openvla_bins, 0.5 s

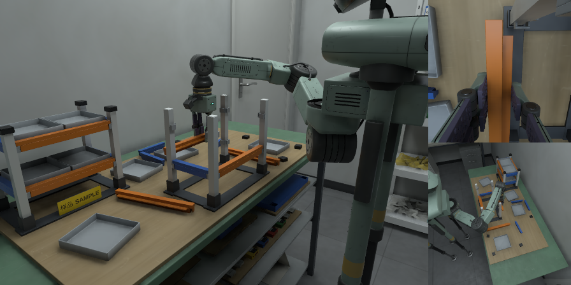R -39 -23 1091, 1 95 32, 78 19 -59, 26. Base. Camera 461, -1 -95 -31

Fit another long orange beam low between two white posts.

129 129 125 129 130 127 35 128 128 128
